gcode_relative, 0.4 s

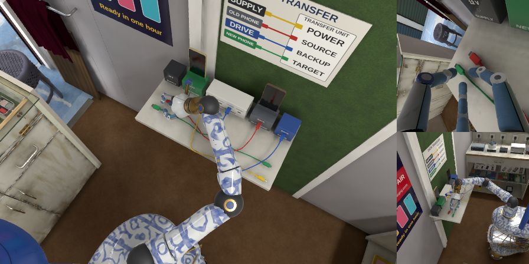R 589 227 45, 5 74 -67, -4 -67 -74, 27, tips 0 -21 146, 19 10 146, -18 11 147. Base. Camera 127 -157 1089, 37 19 -91, 48 -88 1

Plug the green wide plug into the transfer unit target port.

G91 G1 X-6.5 Y16.6 Z-4.1 A-0.1 B0.0 C0.2 S27.8
M100 (thumb) 0.0 -1.2 0.0
M100 (index) 0.3 1.7 0.1
